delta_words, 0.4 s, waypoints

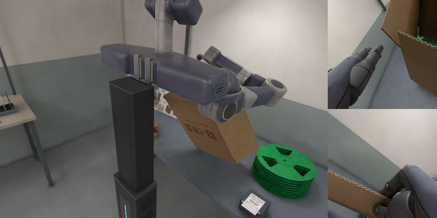R 340 386 1062, 18 97 15, 74 -24 63, 0, tips 16 32 123, 20 44 123, 5 45 124, -12 47 121, -28 49 109. L 127 496 1319, 22 97 -4, -97 23 13, 30, tips 56 -104 74, 27 -143 97, 5 -154 102, -18 -145 97, -39 -121 88. Base. Camera 996, 1 46 89, 100 -2 0

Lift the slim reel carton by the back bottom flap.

R right 3 up 2 near 4 tipaway 0t504525490i498482489m500492495r500500500l500500500 L right 3 up 2 near 3 tipaway 0 close 1t500500500i500500500m500501500r500501501l500498497 B498515505
